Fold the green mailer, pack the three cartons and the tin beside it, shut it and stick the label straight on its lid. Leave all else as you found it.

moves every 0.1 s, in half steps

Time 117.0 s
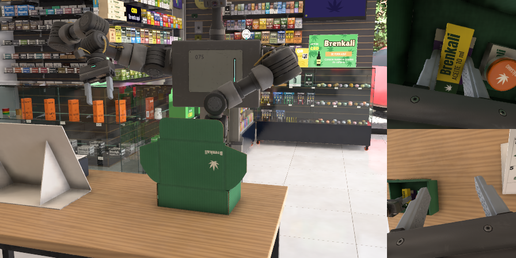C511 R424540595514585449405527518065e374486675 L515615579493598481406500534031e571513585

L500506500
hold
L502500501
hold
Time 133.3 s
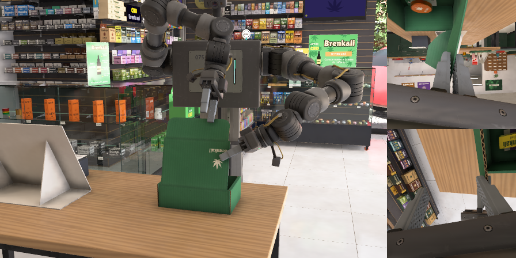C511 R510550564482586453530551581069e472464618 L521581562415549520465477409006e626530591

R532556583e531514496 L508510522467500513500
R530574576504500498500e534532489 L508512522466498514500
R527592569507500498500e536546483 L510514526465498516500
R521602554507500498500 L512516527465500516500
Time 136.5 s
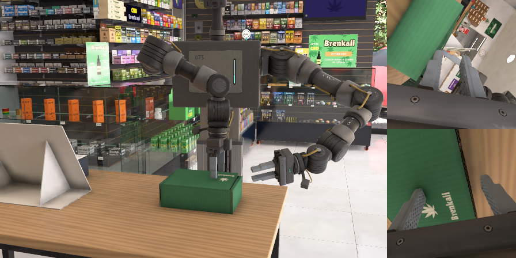C511 R521603591500600499535501594080e470502605 L546597572403518487487407466026e655548618

R500520500e501512498
Re503504500
hold
hold
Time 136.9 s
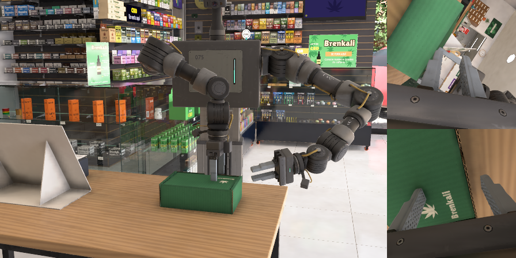C511 R521605591500600499535501594080e470503605 L546597572403518487487407466026e655548618

hold
hold
R499504502
R499494502 L513480500496500492500
R499476502 L537446498490504477500
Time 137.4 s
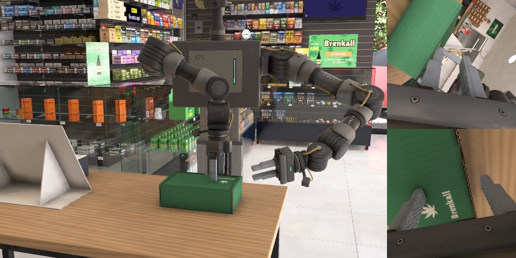C511 R521605591500600499535501594080e470503605 L547597572403520487486407467026e655547618

R474460500500496497460 L561418496484506462500
R428454502496488492500 L574414499479508448500
R385460505490480487500e355460511 L580416498474508439500
R364470506485472481500e325466527 L579414496472506435500
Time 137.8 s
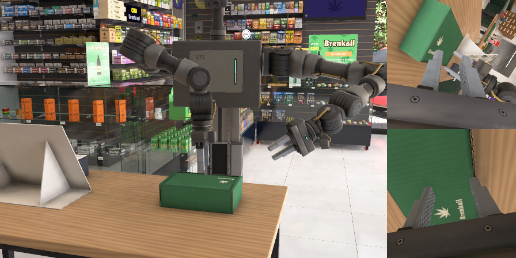C511 R506596591506600495526503597044e454497605 L563579571416552485451415483026e666526621

R364476506480468480500e316474545 L578412494471506437500
R367474506480468480500e310484566 L582408492469506438500
R370472508480468480500e314496586 L585402492468506440500e504414505
R367470508479470478500e313506611 L584394489467504439500e496410499
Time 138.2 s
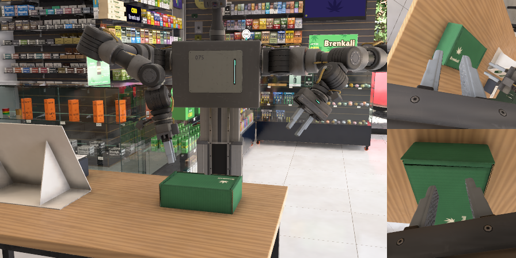C511 R479591592522596485505515599040e417493617 L579560570442577474420440501026e669508625

R367476508476472476500e323520631 L580390488465506440500
R363482508474474475500e335534651 L578386487462506441500
R392488505479480478500e381534628 L561408489470504454500
R444494504e443520570 L533448493484502475500
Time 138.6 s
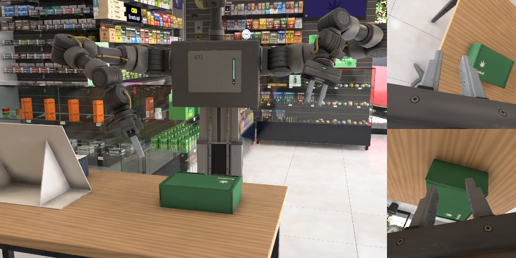C511 R456588594540588475493530595040e386498644 L592540568469584456405472513026e668493625

R487498500 L515486494
L508504493501500498500
hold
hold
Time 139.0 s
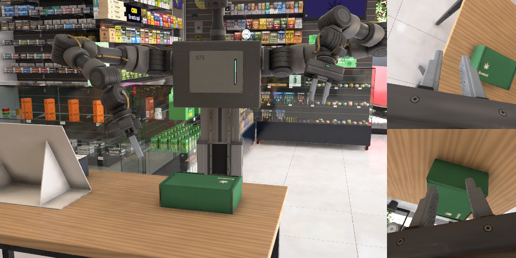C511 R456588593540588475493530595040e384499646 L594540567470585457405473513026e667492625

hold
R496500502 L495498504
R497502500 L498500503
R497502500 L499500502
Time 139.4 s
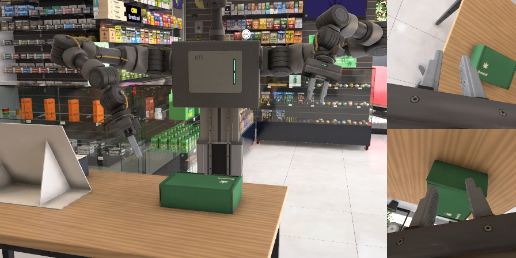C511 R455588594540588475493530595040e384499647 L593540568470585456405473514026e666492624

hold
hold
hold
hold
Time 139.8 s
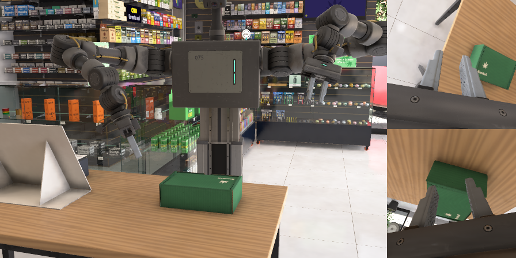C511 R455588594540588475493530595040e384499647 L592540568470585456405473514026e666491624

B500500499
B499500491
B497500478
L496498502 B495500462
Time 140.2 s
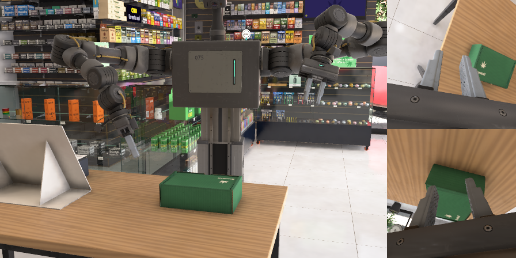C511 R451588598539588474497530595040e382499651 L588540566468585458405473517026e664491621

R495500504 L493498502 B493500448
B492500437
L496500499 B491501430
R499498502 B490501426
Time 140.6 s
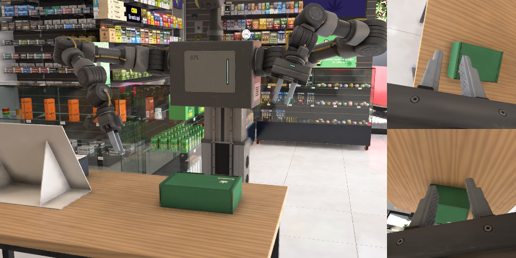C511 R435588614534588468512530595040e376499680 L565540561462585463409473532026e648491602

L500500500 B489501424
B490501426
B491501431
B492500440
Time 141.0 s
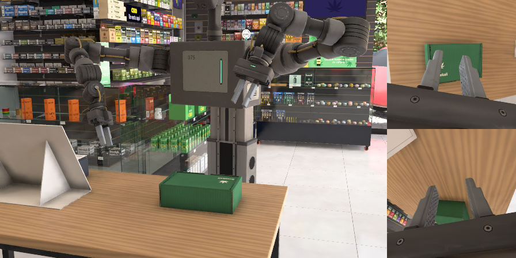C511 R417588644526588461534530589040e375499718 L531540562455585473419473553026e624491583

R501502498 L501500498 B493500454
B495500468
R505500496 L507500498 B497500481
hold
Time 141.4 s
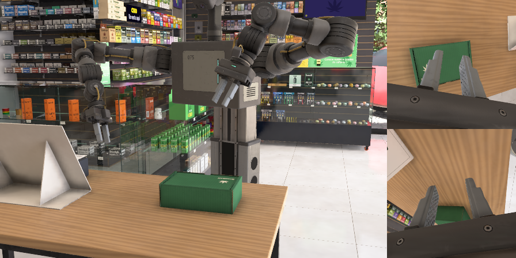C511 R413588655522588458541530586040e378499736 L519540564452585477424473559026e611491576

hold
R500500497 L501502498
hold
hold
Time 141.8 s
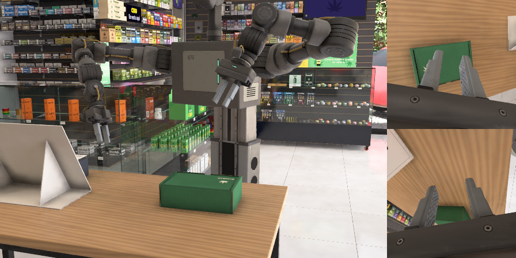C511 R413588655522588459541530586040e378499736 L520540563452585477424473559026e612491576

hold
R466490524495496496500
R432482549491494495500
R409486566485490493500
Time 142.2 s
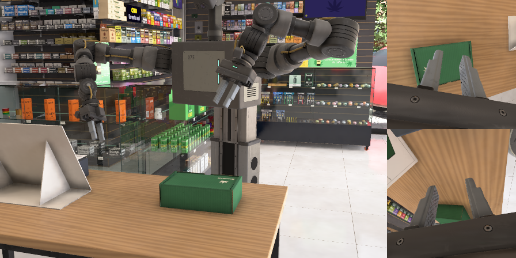C511 R407586659525587457540532586040e378500745 L520540563452585477424473559026e612491576

R409496571481484493500
R406500569478480496500
R407498562477478497500
R406504556479480501500
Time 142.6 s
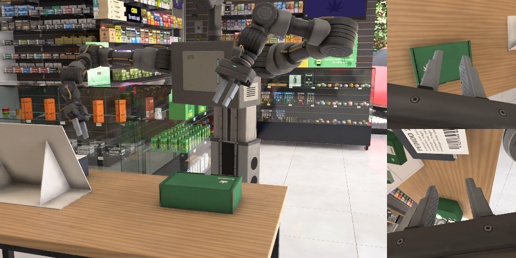C511 R386585674535578448529544585040e380505765 L520540564452585477424473559026e612491576

R412512551482484504500
R440512535
hold
hold
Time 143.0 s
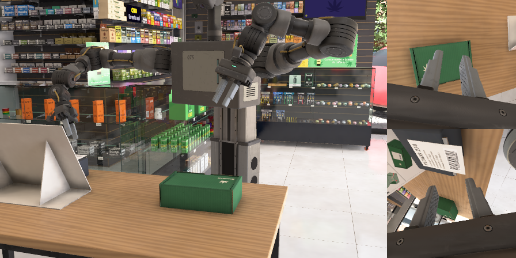C511 R376587679536575445524550583040e381508769 L520540564452585477424473559026e612491576

R504500498
hold
R500500500
R501504498
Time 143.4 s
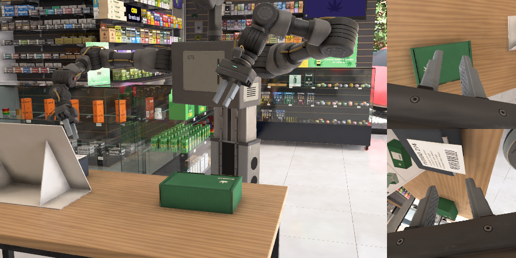C511 R377587679536575445524550583040e381508769 L520540563452585477424473559026e612491576

R515526487
R534548473500498500500
R540560465
R534558466
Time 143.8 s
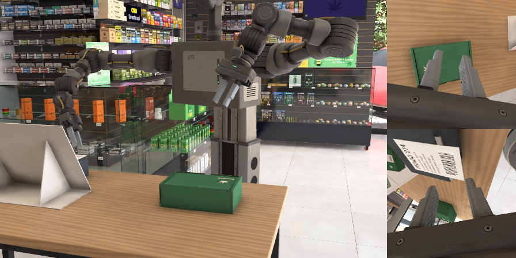C511 R382595675537575445523550584040e380511765 L520540563452585477424473559026e612491576

R520548475
R507538481
R498530483
R497528485500500500486
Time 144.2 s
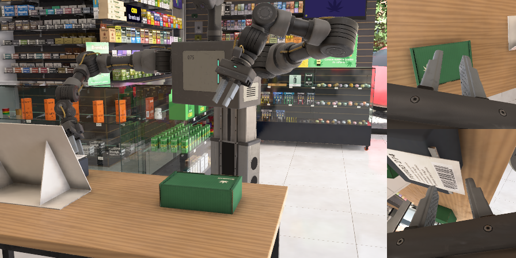C511 R384604670537575445523550584040e379515759 L520540564452585477424473559026e612491576

R497520490
R501508498500500500482
R499494502
R500490500500500500492
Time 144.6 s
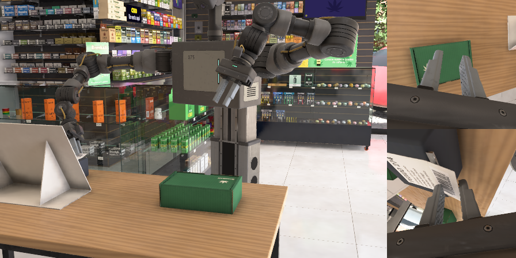C511 R384604670537575445523550583020e378516758 L520540564452585477424473559026e612491576

R500480500
R500476497500500500491
R500476497500500500484
R500486497
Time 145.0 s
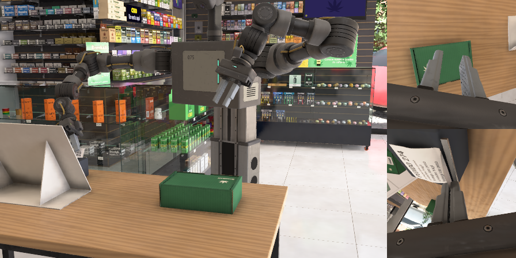C511 R384600669536575444523551583000e379514759 L520540563452585477424473559026e612491576

R502500504
R500502503
L497498500
R499502504
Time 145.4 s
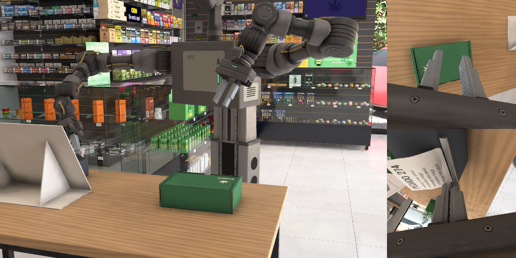C511 R384599669537575444523551583000e379514759 L520540563452585477424473559026e612491576

L500500500
R498498499
R496490489
R493474477e495482481
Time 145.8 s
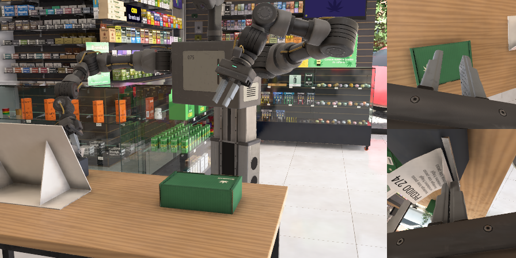C511 R384599669537575445523550583000e379513759 L520540563452585477424473559026e612491576

R491454465e494474478
R493440467e498470483
R494430478e500468497
R497420490e503464510
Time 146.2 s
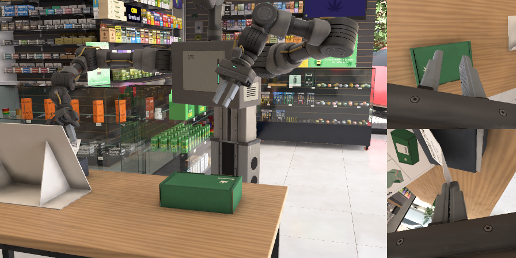C511 R382588663537575445523550583000e378508756 L520540563452585477424473559026e612491576

R500408497e505460516
R519420489503504502500
R552446469509512505500
R580476453518518506500
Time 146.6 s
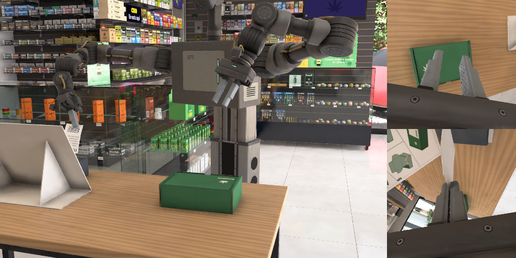C511 R388573659532578446527547584000e379501757 L520540564452585477424473559026e612491576

R591488444521524509500
R591494444523526510500e500460409
R593498445521526509500e505456392
R573498458516520505500
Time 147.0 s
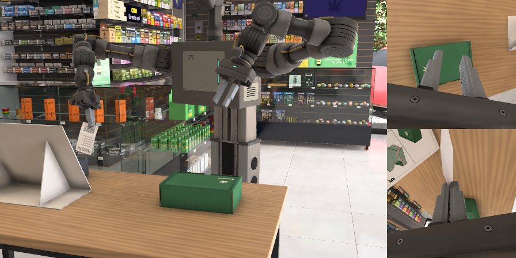C511 R406572648519587454538537585000e379494740 L520540563452585477424473559026e612491576

R540500478
hold
hold
hold
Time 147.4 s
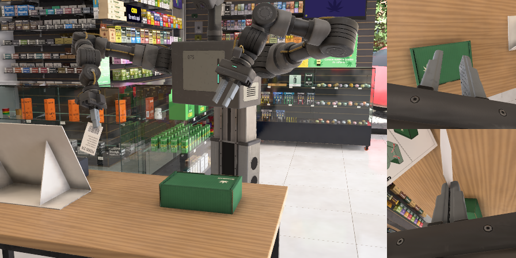C511 R409572646517588455541535584000e379492734 L520540564452585477424473559026e612491576

hold
hold
R502498497
R504498495
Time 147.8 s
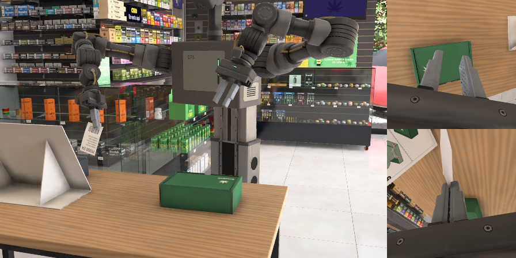C511 R409572646517588455541535584000e379492734 L520540563452585477424473559026e612491576

hold
hold
hold
hold
B501500505
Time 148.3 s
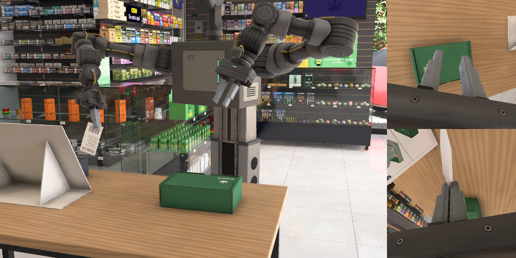C511 R409572646517588455541535584000e379492733 L520540563452585477424473559026e612491576

B502500518
B504500534
R504500495 L504502498 B507500549
L508502496 B508500559
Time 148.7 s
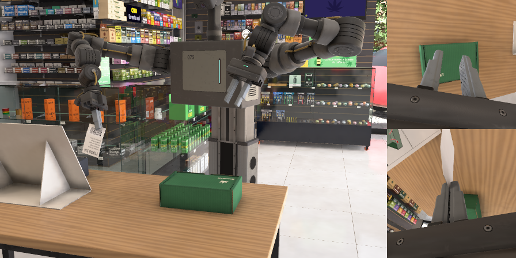C511 R414572634521588457533535587000e377492719 L531540562455585473419474552026e622491582

B509501568
R501500498 B510501573
R502498501 L502498504 B510501575
B510501572
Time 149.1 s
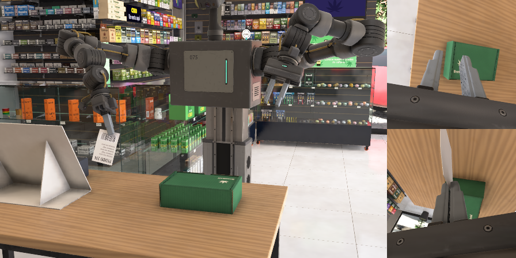C511 R432572607530588462514535593000e378492682 L562540561461585464410473534026e646491600

B509501568
B508501561
B507500550
R498500503 L497498500 B505500536
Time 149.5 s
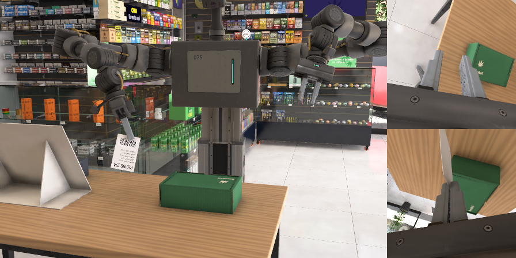C511 R451572588536588468497535594000e384492652 L588540566468585458405473518026e663492620

B503500521
L494498501
R495500504 L494498501
hold
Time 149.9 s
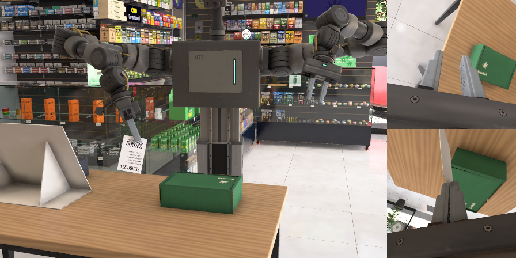C511 R455572584537588470494535594000e386492646 L592540567470585457405473514026e666491624

hold
hold
R550494498495506494500
R598492495489512489500
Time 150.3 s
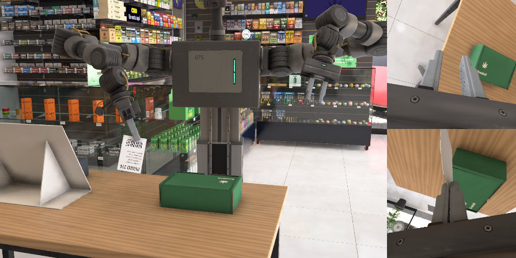C511 R457571585538587468496536593000e386492646 L592540567470585457405473514026e666491623

R629496491484520485500e551510434
R631500485484524485500e564510423
R631500485484526488500e586504412
R628500488485526491500e612496404
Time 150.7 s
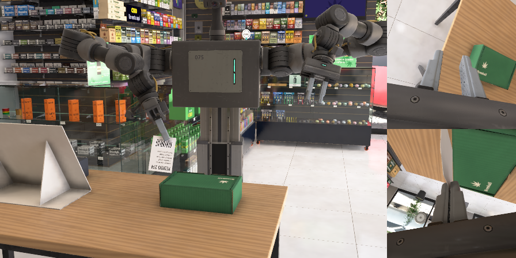C511 R483571582539579454513545588000e399494631 L592540567470585457405473514026e666491623

R625506495488524493500e635490404
R612516503492520497500
R573512503496512499500
R530506503
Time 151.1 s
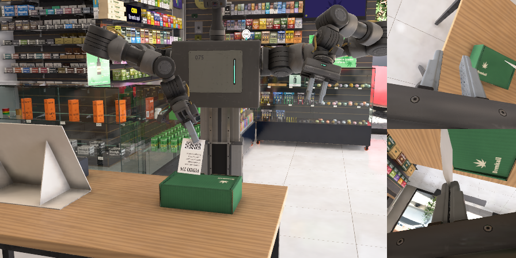C511 R504573582535575444526550583000e424492615 L592540567470585457405473514026e666491623

hold
R493500502
hold
hold
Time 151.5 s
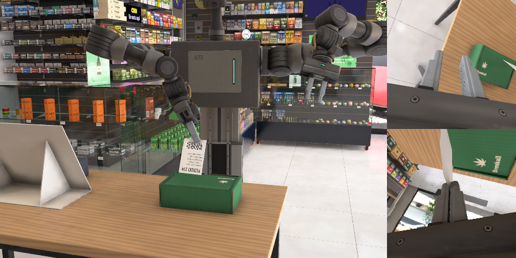C511 R504573582534575443526550582000e424492615 L591540567470585457405473514026e666491623

R504514498
R503528500
R499536502
R498536503
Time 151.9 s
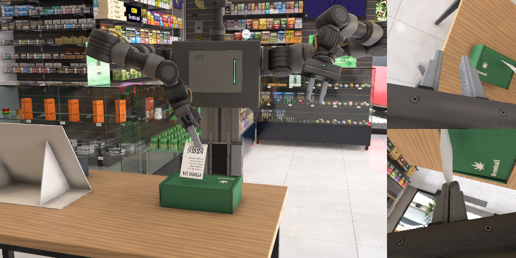C511 R505578582534575443526550582000e424497614 L592540567470585457405473514026e666491623

R499534504
R502534507
R506534512
R507536518e508528496
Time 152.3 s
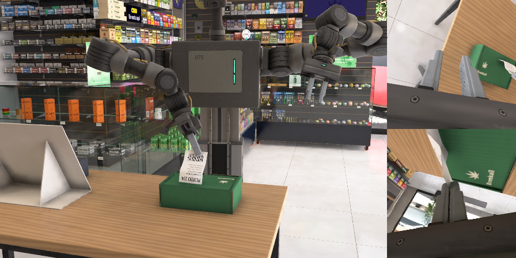C511 R505584583534575443526550582000e424504613 L592540567470585457405473514026e666491623

R506538522
R506538525
R507538521
R505536516
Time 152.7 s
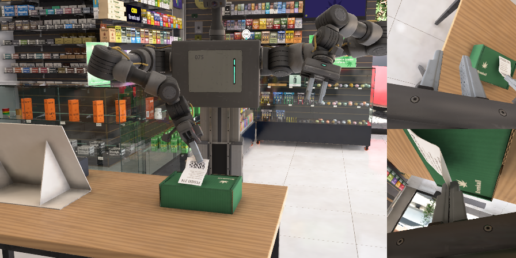C511 R506592588534575443526550582000e426510612 L592540567470585457405473514026e666491623

R503532510
R501526508
R500520503
R500518503
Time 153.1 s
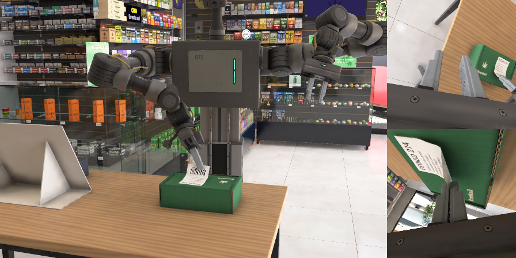C511 R507597589534575443526550582000e426517612 L592540567470585457405473514026e666491623

R500512503
R500508503
R500504500
hold
